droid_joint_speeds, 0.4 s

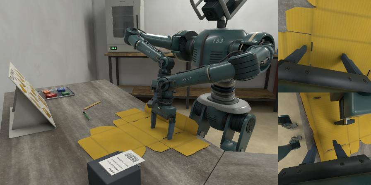R joints 104 27 -115 126 70 -64 13, 372 -52 75, 28 11 -95, 96 2 28, 51. L joints 90 23 -110 97 81 -68 73, 460 65 16, 12 -1 -99, -6 -100 0, 110. Torso joints 453. Base. Camera 1037 750 466, -54 -79 -30, -82 57 -1

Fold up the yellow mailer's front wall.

[-0.18, 0.22, -0.02, -0.22, -0.23, 0.46, -0.33, 0.54, 0.00, 0.00, 0.00, 0.00, 0.00, 0.00, 0.00, 0.00, 0.000, 0.000, 0.000, 0.000]
